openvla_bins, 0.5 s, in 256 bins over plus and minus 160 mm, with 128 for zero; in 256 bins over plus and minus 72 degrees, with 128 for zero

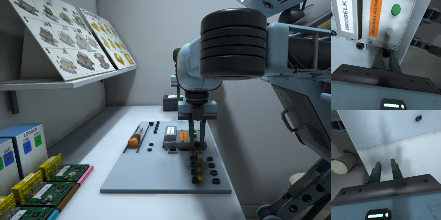R 84 -40 1088, 3 97 23, -100 1 6, 28. L 96 94 712, 3 97 23, 100 -2 -7, 19. Base. Camera 308, -4 -97 -23

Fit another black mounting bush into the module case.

128 128 128 128 128 128 64 128 132 129 128 128 128 0 128 128 128
